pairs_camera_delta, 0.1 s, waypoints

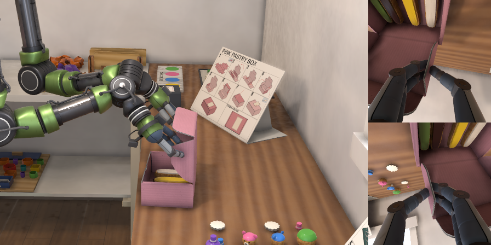R -13 84 1619, 67 59 44, -10 -51 85, 0, tips 0 -7 144, 12 7 146, -12 7 146. L -3 10 1812, 66 75 2, 18 -18 97, 0, tips 0 6 144, 12 -8 146, -12 -8 146. Base. Camera 1690, 3 -93 -36

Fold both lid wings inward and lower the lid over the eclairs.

R: position x=-11 y=+6 z=+4 rotation rx=-0.3 ry=+2.5 rz=-6.6 grip=+1 thumb thumb_x=+0 thumb_y=+18 thumb_z=-10 index index_x=+0 index_y=-16 index_z=-8 middle middle_x=+0 middle_y=-16 middle_z=-8 | L: position x=-12 y=+7 z=+1 rotation rx=-0.3 ry=+3.0 rz=-6.4 grip=+1 thumb thumb_x=+0 thumb_y=-17 thumb_z=-9 index index_x=+0 index_y=+16 index_z=-8 middle middle_x=+0 middle_y=+15 middle_z=-7 | base forward=+0 left=+0 turn_left=+0.0
